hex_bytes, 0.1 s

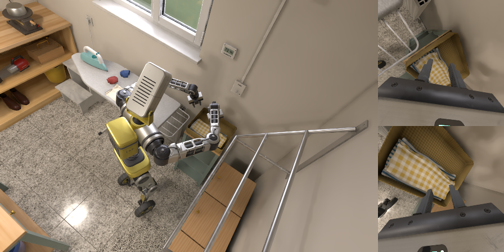R 421 1179 923, 33 93 17, 91 -36 22, 40. L 279 1177 1069, 36 92 17, 90 -39 21, 40. Base. Camera 2195, 14 80 58, 98 -18 0

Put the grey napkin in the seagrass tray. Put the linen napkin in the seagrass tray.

84075D7D08267E28DEA2484B7927E78097D08CBA25800800800
